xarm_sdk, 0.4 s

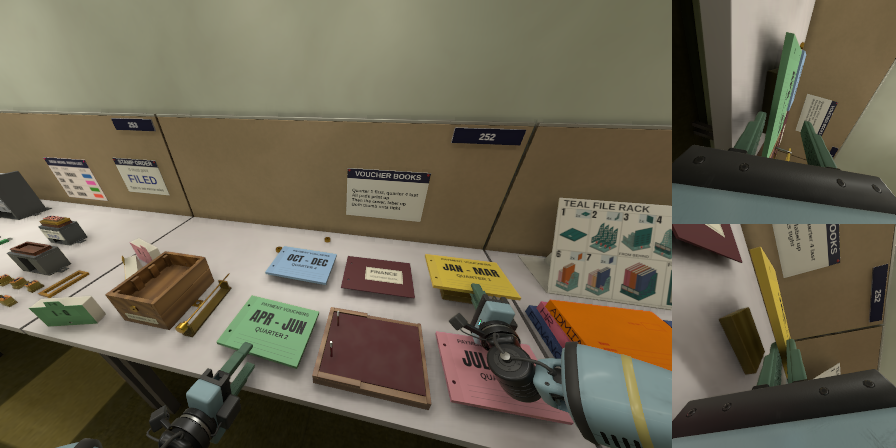R 683 -253 881, 100 0 -7, 7 0 100, 9. L 421 264 832, 98 -7 -20, 20 -1 98, 50. Base. Head 12 31. Camera 202 19 1335, 84 18 -52, 21 -98 0
right.set_servo_cartesian([682.6, -253.3, 881.2, 94.0, -0.2, 90.2])
right.set_gripper_position(69)
left.set_servo_cartesian([421.5, 264.4, 831.8, 101.7, 0.0, 85.8])
left.set_gripper_position(385)
base.move(0.0, 0.0, 0.0)
head.move(12.0, 31.0)

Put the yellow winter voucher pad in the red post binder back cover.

right.set_servo_cartesian([609.4, -215.1, 886.9, 90.3, -0.1, 89.7])
right.set_gripper_position(0)
left.set_servo_cartesian([421.3, 264.3, 831.7, 101.7, 0.0, 85.8])
head.move(12.1, 30.9)
